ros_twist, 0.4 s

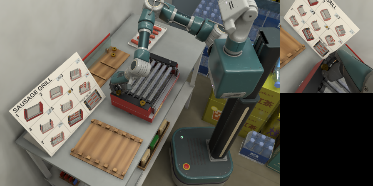R 540 -20 129, 0 1 -100, 93 -36 0, 18, tips 14 31 124, 21 65 126, 4 63 125, -13 59 122, -27 60 109. Base. Camera 479 815 1196, -3 -61 -79, -100 4 1

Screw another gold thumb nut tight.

twist: {linear: {x: 0.001, y: 0.001, z: 0.000}, angular: {x: 0.01, y: 0.00, z: -1.97}}
gripper: {position: 0.003}
thumb: {thumb_x: 0.002, thumb_y: -0.009, thumb_z: 0.005}
index: {index_x: 0.001, index_y: 0.004, index_z: 0.002}
middle: {middle_x: 0.002, middle_y: 0.003, middle_z: 0.001}
ring: {ring_x: 0.000, ring_y: 0.000, ring_z: 0.000}
little: {little_x: 0.000, little_y: 0.000, little_z: 0.000}
cmd_vel: {linear: {x: 0.000, y: 0.000}, angular: {z: 0.000}}
